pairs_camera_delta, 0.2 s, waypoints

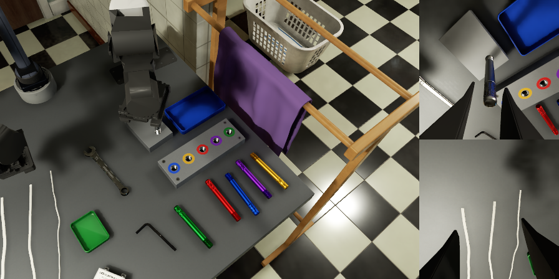R -438 42 753, -5 53 84, 87 -39 30, 75. L -130 -78 824, -4 54 84, 99 16 -6, 35. Camera 799, 4 -53 -85

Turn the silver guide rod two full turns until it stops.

R: position x=+0 y=+0 z=+0 rotation rx=+0.0 ry=+0.0 rz=-0.1 | L: position x=-1 y=+0 z=+0 rotation rx=+0.9 ry=-13.7 rz=-21.5 grip=-1
